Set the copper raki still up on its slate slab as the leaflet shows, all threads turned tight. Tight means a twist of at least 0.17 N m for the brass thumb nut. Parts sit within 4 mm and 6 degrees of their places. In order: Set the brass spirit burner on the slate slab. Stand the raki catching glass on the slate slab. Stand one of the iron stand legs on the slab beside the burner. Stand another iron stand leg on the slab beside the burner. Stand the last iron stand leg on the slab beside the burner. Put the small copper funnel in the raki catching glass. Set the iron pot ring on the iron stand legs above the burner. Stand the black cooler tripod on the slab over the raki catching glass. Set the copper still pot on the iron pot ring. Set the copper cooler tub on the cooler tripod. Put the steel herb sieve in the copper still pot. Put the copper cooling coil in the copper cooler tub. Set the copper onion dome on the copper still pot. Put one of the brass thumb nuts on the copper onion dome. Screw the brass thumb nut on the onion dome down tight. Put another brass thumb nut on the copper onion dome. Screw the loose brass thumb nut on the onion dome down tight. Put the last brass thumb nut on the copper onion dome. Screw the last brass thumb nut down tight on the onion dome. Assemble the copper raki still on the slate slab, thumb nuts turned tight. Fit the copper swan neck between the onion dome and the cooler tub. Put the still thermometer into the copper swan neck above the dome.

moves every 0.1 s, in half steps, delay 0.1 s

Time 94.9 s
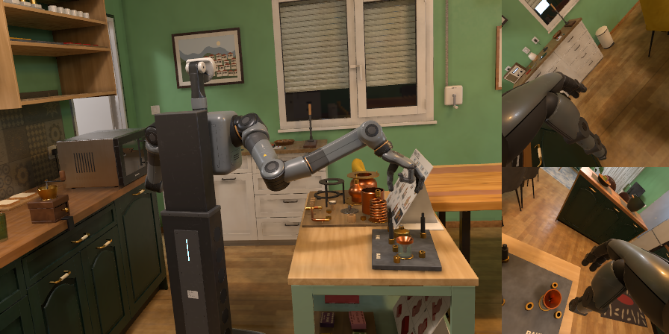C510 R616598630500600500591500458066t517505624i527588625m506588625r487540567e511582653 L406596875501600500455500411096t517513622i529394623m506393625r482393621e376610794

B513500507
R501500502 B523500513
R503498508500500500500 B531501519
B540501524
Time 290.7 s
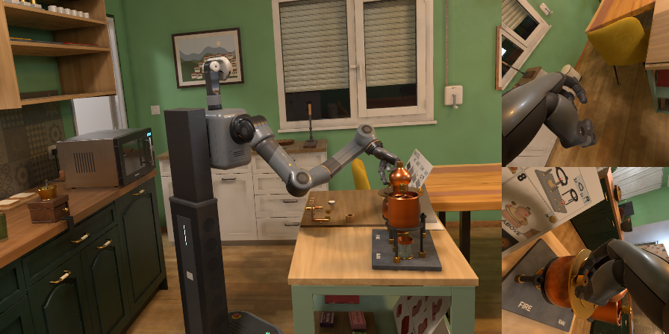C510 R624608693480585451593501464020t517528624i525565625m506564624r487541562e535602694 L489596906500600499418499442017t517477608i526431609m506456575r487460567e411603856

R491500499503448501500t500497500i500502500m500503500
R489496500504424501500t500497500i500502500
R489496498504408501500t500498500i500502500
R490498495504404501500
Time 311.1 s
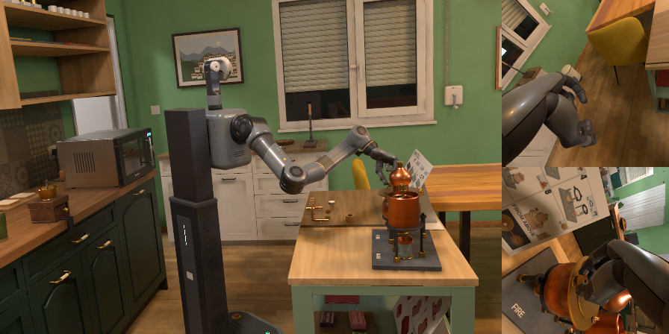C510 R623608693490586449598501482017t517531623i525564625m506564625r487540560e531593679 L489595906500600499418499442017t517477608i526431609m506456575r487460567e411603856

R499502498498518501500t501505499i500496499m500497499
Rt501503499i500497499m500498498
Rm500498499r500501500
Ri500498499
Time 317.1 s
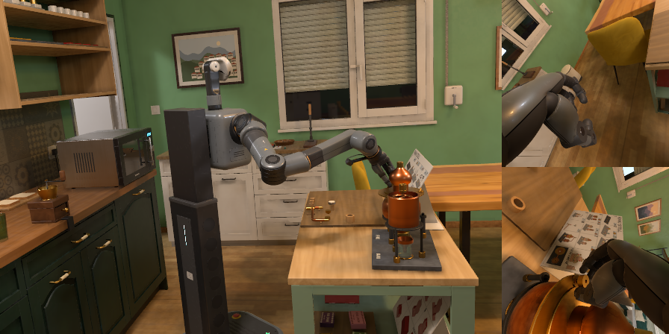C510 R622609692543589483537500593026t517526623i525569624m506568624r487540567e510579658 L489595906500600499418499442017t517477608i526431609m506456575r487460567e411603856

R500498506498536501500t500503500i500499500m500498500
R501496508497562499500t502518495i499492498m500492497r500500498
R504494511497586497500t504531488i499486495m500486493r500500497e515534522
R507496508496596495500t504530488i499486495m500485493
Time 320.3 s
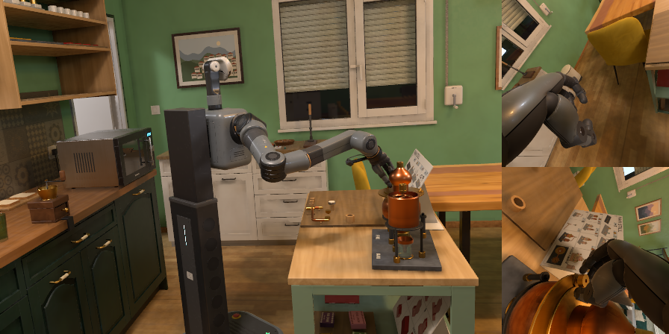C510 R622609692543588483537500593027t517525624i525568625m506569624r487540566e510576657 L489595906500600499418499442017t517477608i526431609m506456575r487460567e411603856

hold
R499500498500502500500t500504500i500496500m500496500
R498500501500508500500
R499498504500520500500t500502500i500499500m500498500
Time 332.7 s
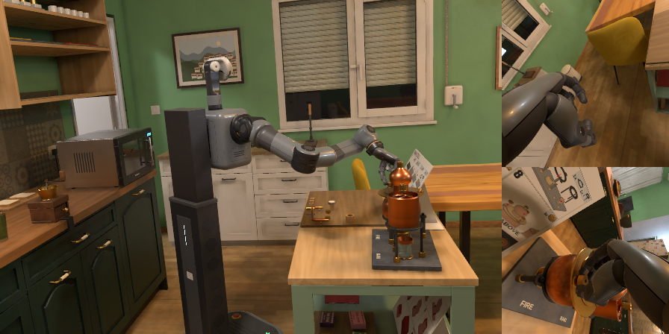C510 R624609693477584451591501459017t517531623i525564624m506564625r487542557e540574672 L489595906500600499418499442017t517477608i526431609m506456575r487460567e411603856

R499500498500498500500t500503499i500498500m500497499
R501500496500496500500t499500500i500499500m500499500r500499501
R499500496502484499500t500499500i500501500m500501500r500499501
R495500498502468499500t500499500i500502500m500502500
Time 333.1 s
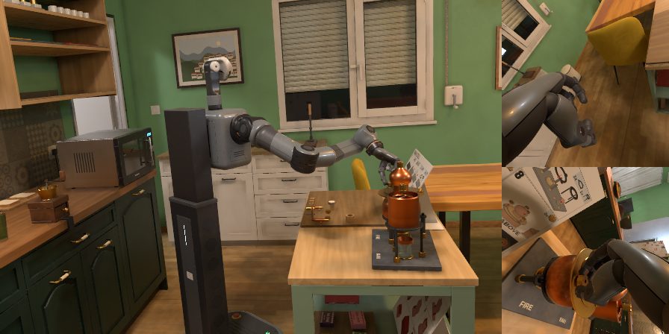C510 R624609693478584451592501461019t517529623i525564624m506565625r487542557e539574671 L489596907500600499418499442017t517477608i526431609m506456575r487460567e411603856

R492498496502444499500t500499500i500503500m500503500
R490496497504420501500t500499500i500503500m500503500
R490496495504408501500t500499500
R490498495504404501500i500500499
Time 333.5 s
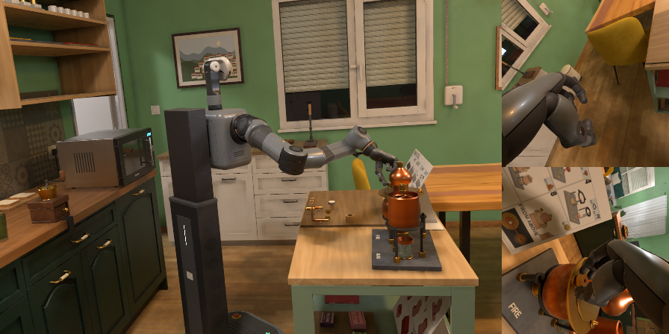C510 R623609692502586449600502507024t517527623i525568624m506568625r487542557e528573663 L489595906500600499418499442017t517477608i526431609m506456575r487460567e411603856

R492498496504402501500i500499500e417476460
R496496499504402501500
R495498498505408502500
R495502493505416502500t500499500r500500502
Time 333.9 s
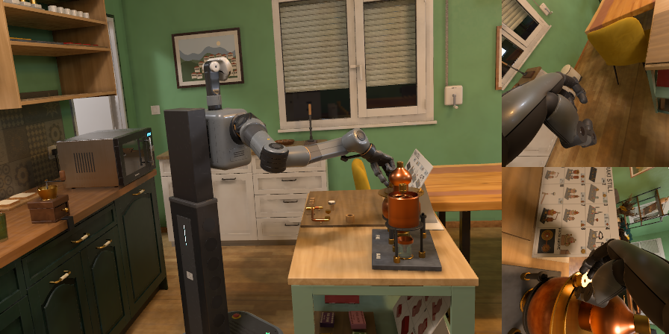C510 R622609692533588465571502570025t517527623i525568624m506568625r487542557e511568654 L489595906500600499418499442017t517477608i526431609m506456575r487460567e411603856

R497504491504430501500r500499505
R499500496502458499500i500501500r500499505
R500498500502484499500t500499500r500499505
hold
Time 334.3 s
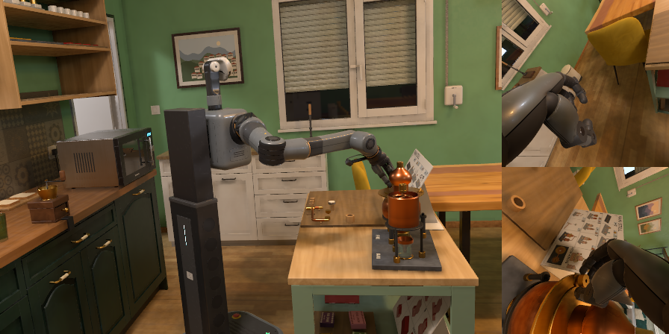C510 R622609691543588482537501593026t517526623i525568624m506568625r487541562e510561652 L489595906500600499418499442017t517477608i526431609m506456575r487460567e411603856

R500500500r500500503
Rt500503500i500498500m500496499r500500503
R500500500501504502500t500504500i500496500e503510503
R501500502500510500500e497518503
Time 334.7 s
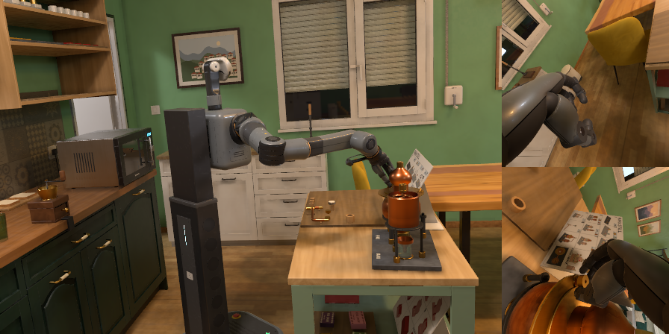C510 R622609691543589483537500593024t517527623i525567624m506567625r487540566e510561652 L489595906500600499418499442017t517477608i526431609m506456575r487460567e411603856

R501500504498522501500t501504499i500499499e495522504
R502498506497538499500t502514496i500495498m500493497r500500498
R503496508497558499500t503523492i499491497m500489496r500500497
R504494511499572496500t503525491i499489497m500488495e511534513
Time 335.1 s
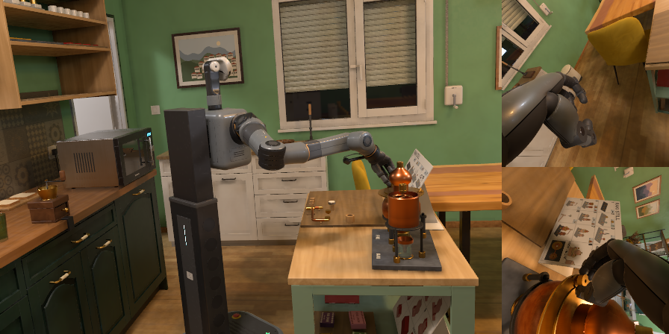C510 R622609692538588473556501583018t517530623i525565624m506565624r487540566e509565653 L489595906500600499418499442017t517477608i526431609m506456575r487460567e411603856

R506494511499584496500t503527489i499487496m500486494r500500497
R507496508496592495500t503528488i499487496r500500497
R507496506494598496500t503527489i499486496m500486494
R508492505495598498500t503524491i499487496m500487495r500500497
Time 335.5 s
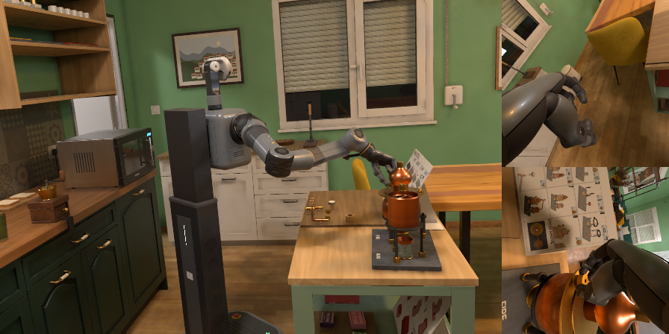C510 R623609692515587453594502534016t517532622i525564624m506564624r487540562e515572657 L489595906500600499418499442017t517477608i526431609m506456575r487460567e411603856

R510496503494598500500t502521493i499488497m500489496e606488551
R509502501494598502500t502518494i499491497m500491496r500501497e606486561
R506502500494570502500t501514496i500494498m500492497e572494550
R502500499496530501500t501510497i500495499m500494498r500501498
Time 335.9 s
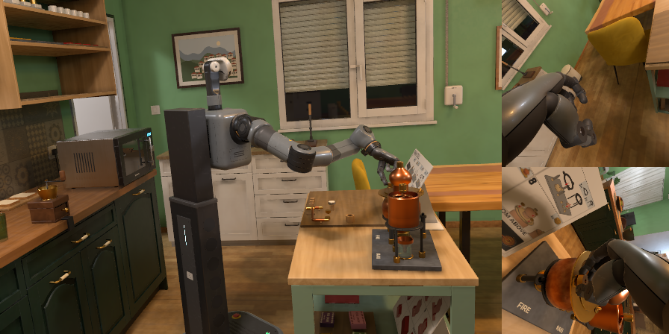C510 R624609693480585451594501465017t517531623i525564624m506564624r487541559e536572668 L489595906500600499418499442017t517477608i526431609m506456575r487460567e411603856

R498500501t501509498i500497500m500495499r500501498
Rt502509498m500495498
Rt501508498i500496499r500501499
R499502498t500503499i500498499m500497499
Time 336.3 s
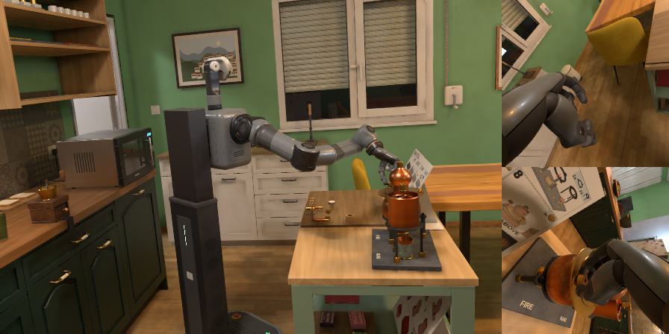C510 R624609693477584451591501459018t517531623i525565625m506565625r487542556e540572671 L489595906500600499418499442017t517477608i526431609m506456575r487460567e411603856

R501502496500496500500t499500500i500500499m500499500r500499501
R499502496502482499500t500499500i500501500m500501500r500499501
R497500497502466499500t500499500i500502500m500502500
R493498498503442501500t500498500i500503501m500503500
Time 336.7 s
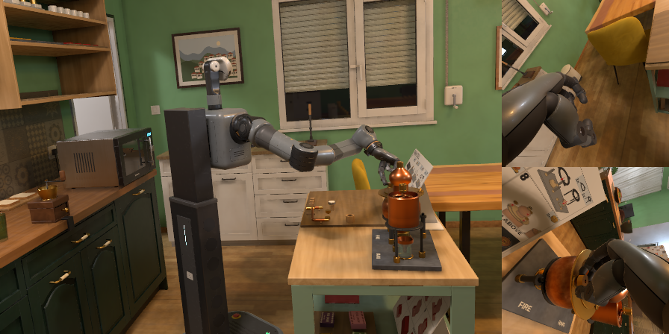C510 R624609693482585450595501467020t516529623i525566624m506565625r487541557e538572670 L489596907500600499418499442017t517477608i526431609m506456575r487460567e411603856

R492496496504420501500
R490496495506406500500i500501500m500502500
R489498493504404501500t500499500r500500501
R492496496504404501500r500499505e420476461
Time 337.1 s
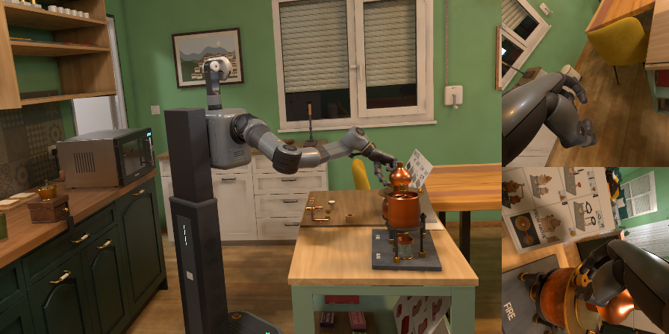C510 R623609692511587451597502526024t517527623i525568625m506568625r487541557e522571659 L489595906500600499418499442017t517477608i526431609m506456575r487460567e411603856

R496496499504402501500
R497498499504408501500t500499500
R495502493503420503500r500500503
R495504491503432503500t500499500r500500503
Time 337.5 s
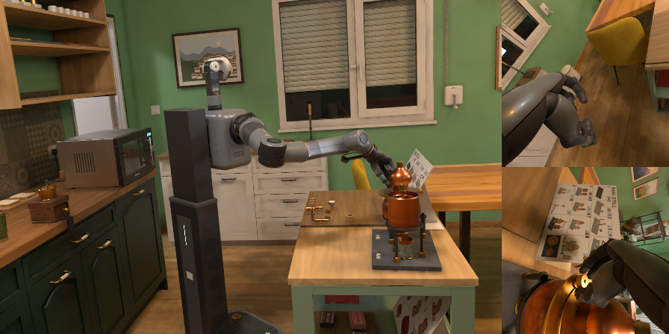C510 R622609692536588468564502577025t516526623i525568624m506568625r487540562e510563653 L489595906500600499418499442017t517477608i526431609m506456575r487460567e411603856

R499502496504460501500r500500504
R501500502504486499500
R500500500500498500500
hold
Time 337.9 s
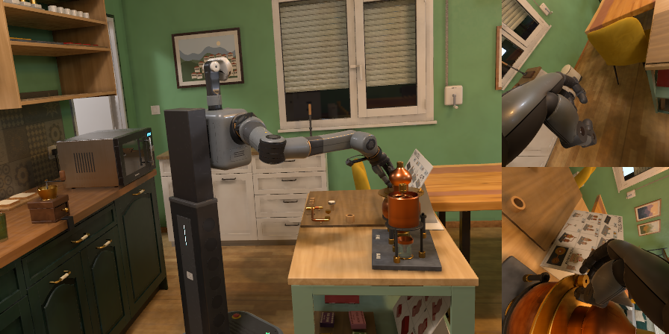C510 R622609691543588483537500593026t516526623i525568624m506568625r487540566e510559652 L489595906500600499418499442017t517477608i526431609m506456575r487460567e411603856

R500498500t500503500i500498500m500496500
R500498500500502500500t500504500i500496500m500495500e501508502
R501500502500508500500m500496500e494518502
R499500504500522500500t501504499i500499500m500498499
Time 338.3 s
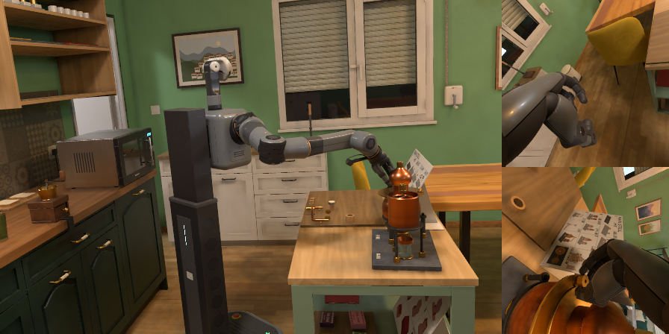C510 R622609691543589482538500593021t516528623i525566624m506565625r487540566e510560652 L489595906500600499418499442017t517477608i526431609m506456575r487460567e411603856

R500498506500538500500t502513496i500496499m500494497r500500498
R503498508497556499500t503520493i499493497m500491495r500500497
R506494511497568497500t503521493i499491497m500490495
R506494511497578497500t502521493i499490497m500489496r500500497
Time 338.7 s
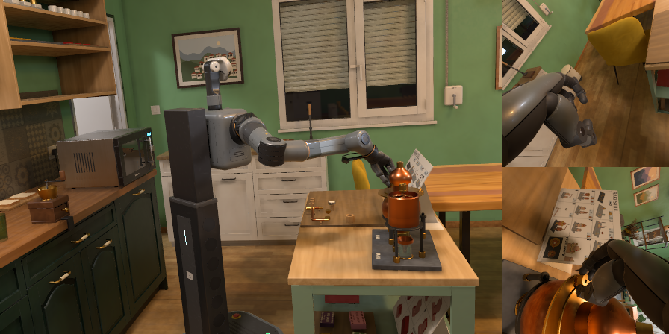C510 R622609692536588471561502580017t517531623i525564624m506565624r487541565e509561652 L489595906500600499418499442017t517477608i526431609m506456575r487460567e411603856

R507496508496588495500t503523491i499490497m500488495r500500497
R508496505496596495500
R508492504495598498500t502523492i499489497m500488495r500500497
R510494503496598499500t502521493i499490497
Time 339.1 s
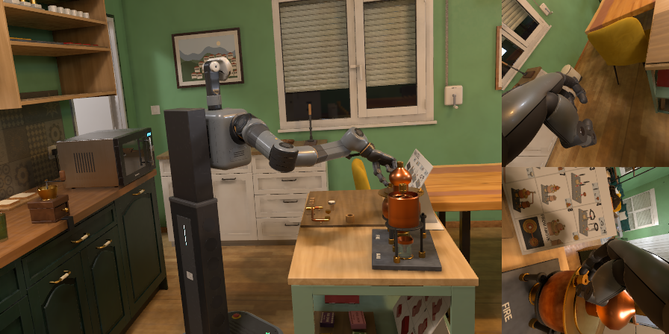C510 R623609692508587451598502520016t517532622i525564624m506564624r487541561e519568657 L489595906500600499418499442017t517477608i526431609m506456575r487460567e411603856

R511500500494598500500t501519494m500489496r500501497
R507500502494578500500t501517495i499492498m500491497
R503500501496538499500t501514496i500494499m500492498r500501498
Rt502512497i500495499m500493498r500501499
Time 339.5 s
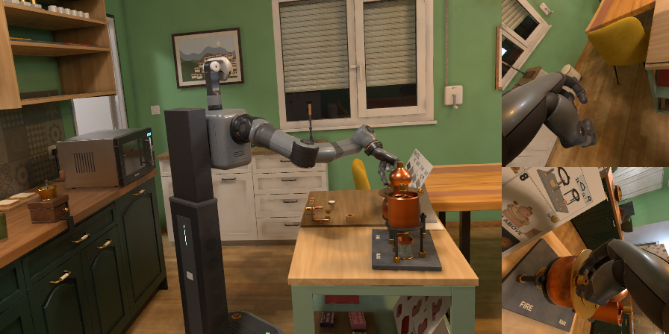C510 R624609693478584451592501460017t516531623i525564624m506565625r487541558e539569669 L489596907500600499418499442017t517477608i526431609m506456575r487460567e411603856

Rt502509497i500497499m500494497r500501499
R497500499501500502500t502506498i500498499m500495498r500501499
Rt501504499m500496498
Rt500506499i500496499m500495498
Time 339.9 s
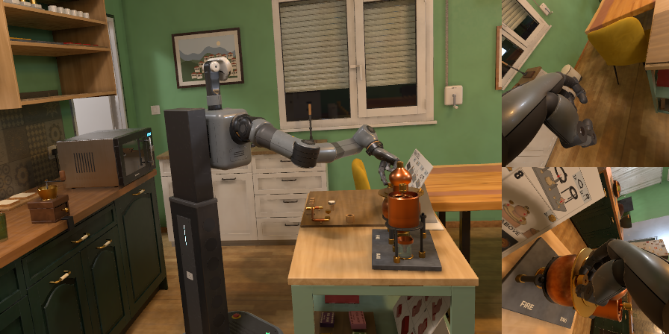C510 R624609693477585452591501459018t517531623i525565624m506565625r486543557e540569670 L489595906500600499418499442017t517477608i526431609m506456575r487460567e411603856

R499500498t500503499i500498500m500497499
R499500496500498500500t500501500i500500501m500500501
R499500496500486500500t500499500i500501500m500501500
R497500497500468500500t500499500i500502500m500502500
R495498498502446499500t500498500i500503500m500503500
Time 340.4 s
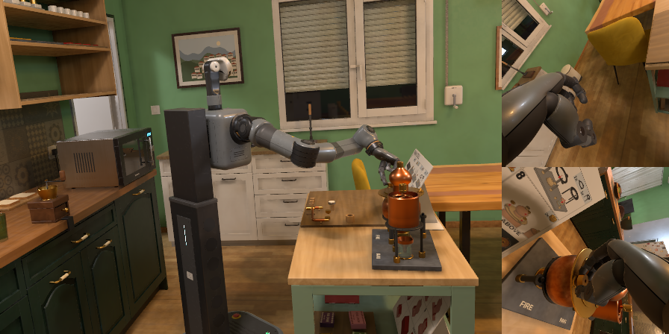C510 R624609693479585451593501463020t517529623i525566625m506565625r486543556e539569669 L489596907500600499418499442017t517477608i526431609m506456575r487460567e411603856

R490496497504424501500i500502500m500502500
R490496495504408501500i500501500
R491498493506404498500i500499500m500501500r500499501
R492498495506404500500i500499500r500499502
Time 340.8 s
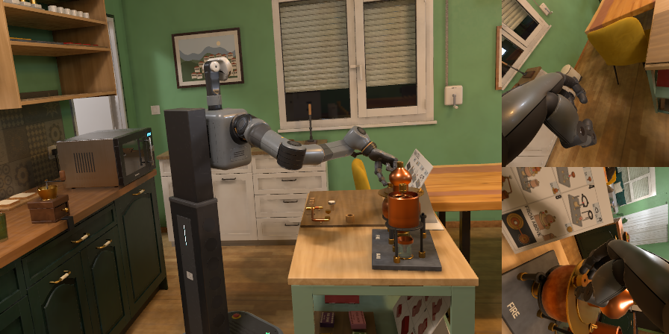C510 R623609692505586449599503514024t517527623i525568624m506568625r486543556e524568659 L489595906500600499418499442017t517477608i526431609m506456575r487460567e411603856

R496496499505402502500e440458469
R496496499503408503500
R496500495503420501500t500499500r500500501
R497504491504428501500i500501500m500500499r500499504e501482497
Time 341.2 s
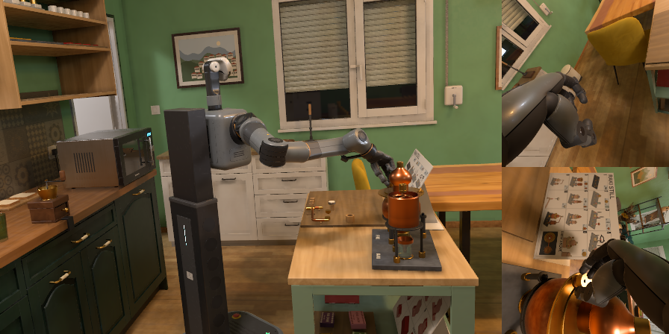C510 R623609692532588464572502569024t517527623i525567625m506569625r487542558e510561652 L489595906500600499418499442017t517477608i526431609m506456575r487460567e411603856

R498502494504452501500t500498500r500499505e501508502
R500500500503480501500r500499505
hold
R499500503500500500500r500500503
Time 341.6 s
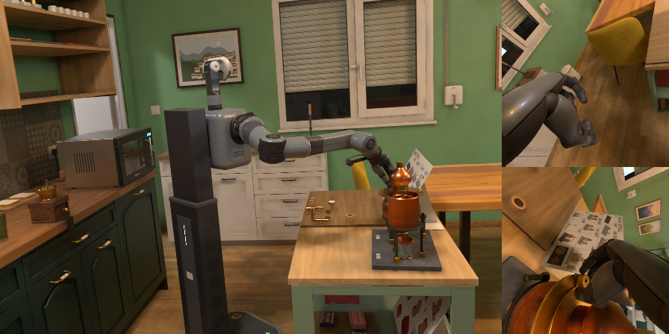C510 R622609691543589483537500593026t517526623i525568625m506568624r487541563e510559652 L489595906500600499418499442017t517477608i526431609m506456575r487460567e411603856

hold
Rt500501500i500499500m500499500r500500502
R499500498500502500500t500504500i500496500m500496500
R500500500500506500500e496512501
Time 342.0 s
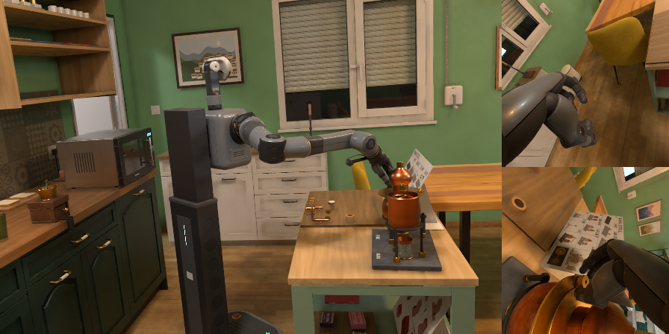C510 R622609692543589483536500593026t517525623i525568625m506568624r487541566e510559652 L489595906500600499418499442017t517477608i526431609m506456575r487460567e411603856

R501498504500518500500t501506499i500497499m500497499e496512501
R502498506500532500500t502518495i499492498m500492497r500500498
R503498508497550499500t503526490i499488496m500488495r500500497
R503496509497564497500t503528489i499487496m500488495
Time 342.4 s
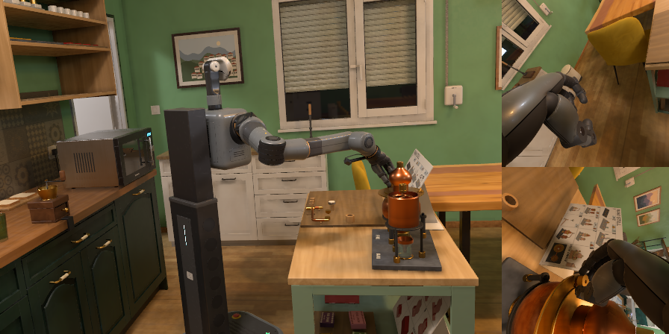C510 R622609692540589477549501587019t517530623i525564624m506565624r487541566e509560652 L489595906500600499418499442017t517477608i526431609m506456575r487460567e411603856

R506494511499576496500t503525490r500500497
R507496508499586496500t502523491i499488496m500489495r500500497
R508496505497594497500t502520492i499490496m500491496
R508494504495598498500t502517494i499491497m500492497r500500497
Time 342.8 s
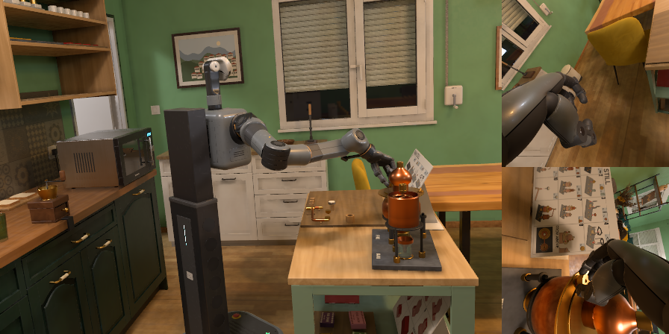C510 R622609692523588458587502550016t517532623i525564624m506564624r487541562e514566655 L489595906500600499418499442017t517477608i526431609m506456575r487460567e411603856

R510494503493598498500t502514495i499493497m500493497
R511498500494598500500i499493498r500501497
R509500501494588500500m500494497
R504498501494552502500t501517494i499492498m500493497r500501498
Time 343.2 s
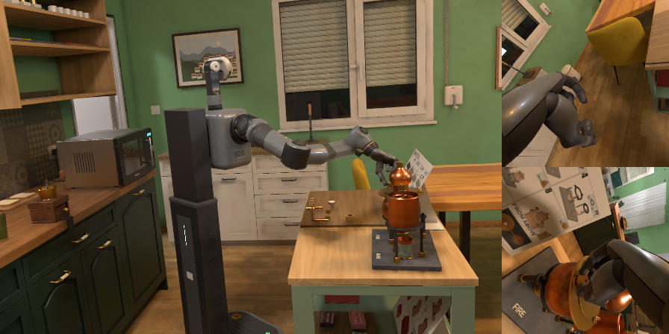C510 R623609693489586450598502481017t517531622i525564624m506564624r487541559e534568665 L489595906500600499418499442017t517477608i526431609m506456575r487460567e411603856

R500498500498516501500t502520493i499490497m500491496r500501499
Rt502521493i499489497m500490496r500501499
Rt503522493i499488497m500488496
Rt501515496i499492498m500492498
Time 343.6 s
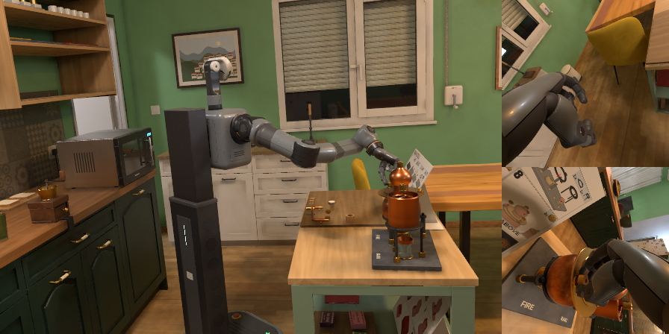C510 R624609693477585452591501459017t517532622i525564624m506565624r487542557e540569670 L489595906500600499418499442017t517477608i526431609m506456575r487460567e411603856

R501500497498498501500t500503499i500498499m500498499
R501500496500490500500t500499500i500501500m500501500
R496498495502474499500t500499499m500502499
R495498498503454501500t500499500i500502500m500502500
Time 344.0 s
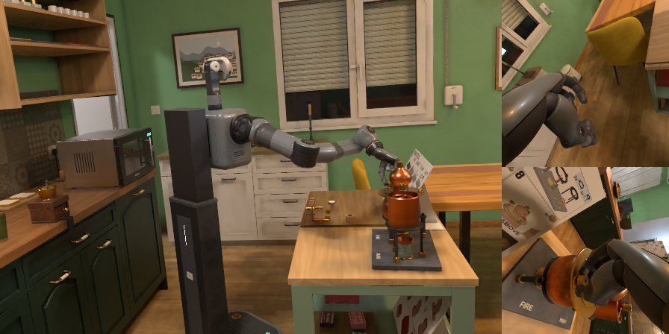C510 R624609693479584451592501462019t517530623i525565624m506565624r486543557e539569669 L489596907500600499418499442017t517477608i526431609m506456575r487460567e411603856

R492498496503430501500
R490496497504412501500t499500500
R489496493504404501500t499501499
R489498493504402501500i500499500e406488458
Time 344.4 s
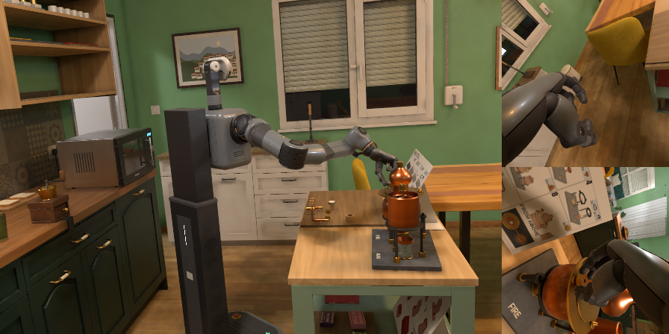C510 R623609692498585448600502499023t517528623i525567624m506567624r486543557e526568660 L489596906500600499418499442017t517477608i526431609m506456575r487460567e411603856

R493498498504402501500e428468467
R496496499505406502500
R496498495505416502500
R495504491504424501500i500499500e493468492
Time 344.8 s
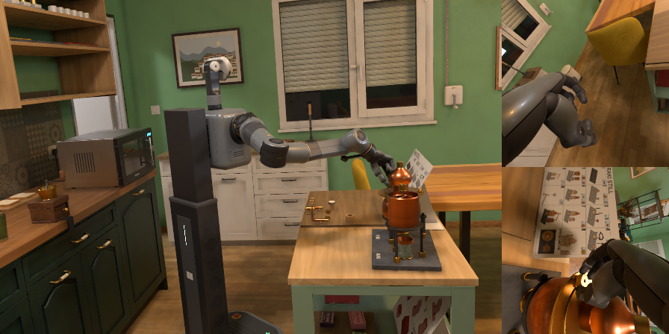C510 R622609692532588465570502571022t517529622i525567624m506567624r486543557e511561653 L489595906500600499418499442017t517477608i526431609m506456575r487460567e411603856

R497504492504444501500e500502500
R499500498502472499500e503514503
hold
hold
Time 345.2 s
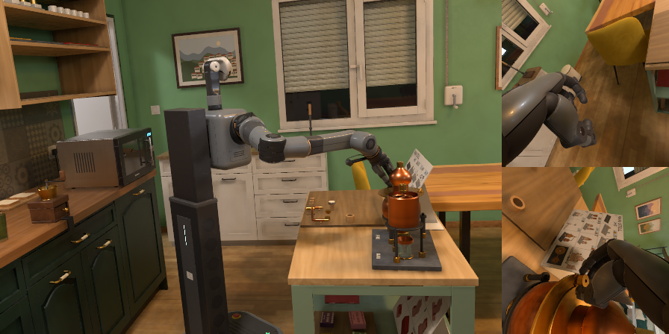C510 R622609691543588483537500593022t517529622i525566624m506567624r486543557e510559652 L489595906500600499418499442017t517477608i526431609m506456575r487460566e411603856

hold
R500500500
Rt500499502i500499501m500498501r500498510
R500500500500502500500t500501502i500498501m500497501
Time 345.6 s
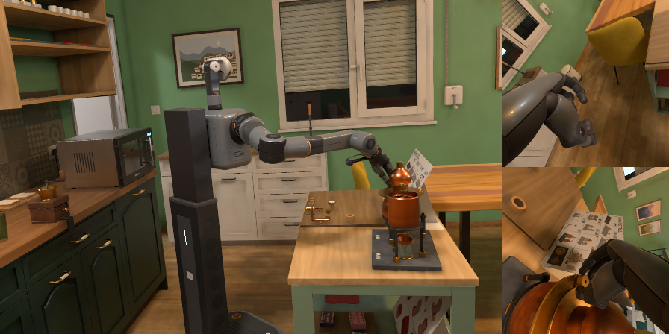C510 R622609691543588483537500593022t516529622i525566624m506567624r486543557e510559652 L489595906500600499418499442017t517477608i526431609m506456575r487460567e411603856

R501500502500508500500i500498500m500497500e496512501
R501500504500520500500t502512497i500494498m500494497r500500502
R502500506500534500500t503525490i499488495m500489494r500500497
R503498508497554499500t503522492i499490497m500491496
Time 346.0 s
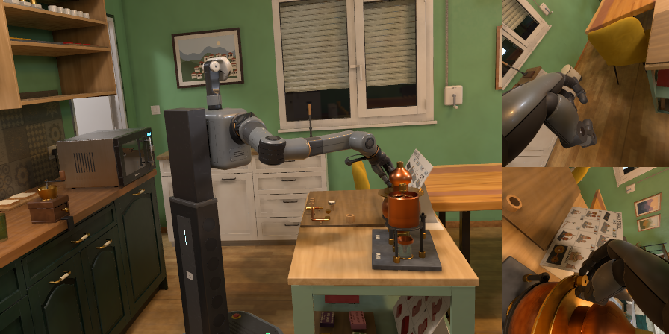C510 R622609692542589479543500590019t516529624i525564625m506565625r487540566e510560652 L489595906500600499418499442017t517477608i526431609m506456575r487460567e411603856

R503496509497568499500t502518494m500491497
R505494509499578496500t502516495r500500497
R507496506496588495500t502515496i499491498m500492498
R508496504494594496500t502512496i499493498m500493498r500500497
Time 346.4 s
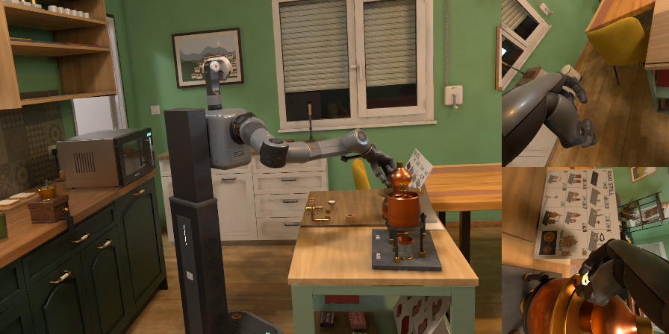C510 R623609692527588461579502561017t516531623i525564624m506564624r487540563e512564654 L489595906500600499418499442017t517477608i526431609m506456575r487460567e411603856

R510494503495598498500t501510497i500494498m500494498r500500497
R509496501496598499500t501508498i500496499m500496499
R508500499496598499500t502506499i500498500m500497499r500501497
R505502496494580500500t502504499i500500501m500497499r500501499
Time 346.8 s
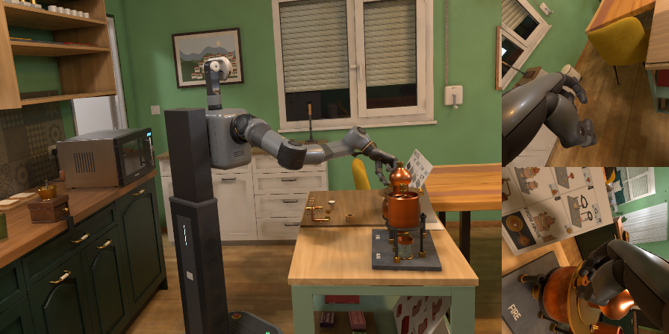C510 R624609693496586449600502495017t515530623i525562624m506565625r487541559e530568662 L489596907500600499418499442017t517477608i526431609m506456575r487460567e411603856

R501502496496542501500r500501500
Rt502504499m500498499r500500502 L499498498
R495502498500502500500r500500502
Rr500500502
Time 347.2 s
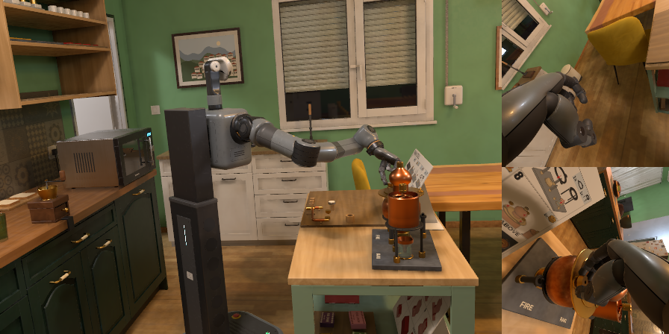C510 R624609693477584451591501459019t516529623i525563625m506565625r487542558e540568670 L489596907500600499418499442017t517477608i526431609m506456575r487460567e411603856

Rm500497499
R499504498501498502500t500502500i500499500m500498500
R498504494501496502500t500501500i500501500m500500501r500500499
R498504494502486499500t500499500m500501500
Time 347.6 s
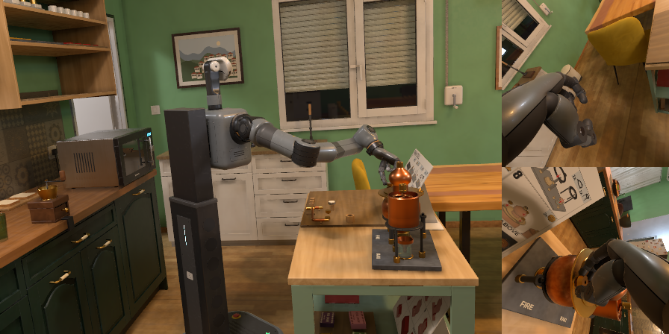C510 R624609693477584451591501458018t517529623i525563625m506565625r487542560e541568670 L489595907500600499418499442017t517477608i526431609m506456575r487460567e411603856

R496502495502470499500t500499500i500502500m500502500 L499500498
R492500496503450501500t500498500i500503500m500503500
R490500497504426501500t500498500i500503500m500504500
R489498498504412501500m500502500
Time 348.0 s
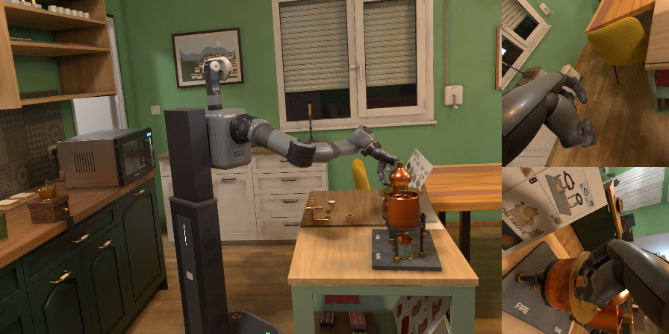C510 R623609692487585449598501478023t517526624i525565625m506566625r487541559e535567665 L489596906500600499418499442017t517477608i526431609m506456575r487460567e411603856

R490492497504410501500i500502500r500500501
R493494498504408501500i500502500r500499504e416488463
R493504498504408501500
R495506498504426499500r500499504 L500500500
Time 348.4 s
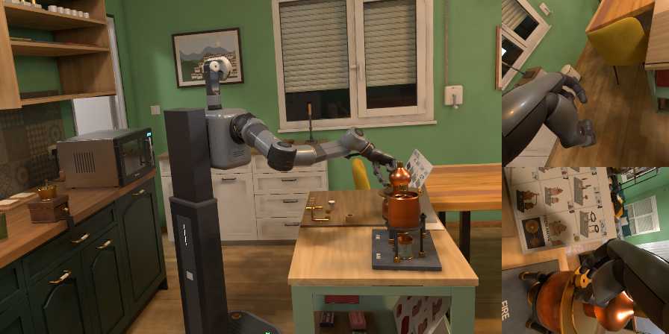C510 R623609692519587454591502542027t516525624i525568625m506569625r487541560e516566655 L489595906500600499418499442017t517477608i526431609m506456575r487460567e411603856

R496502495504462499500r500500503
R499500498502488499500r500500503
hold
R500500500
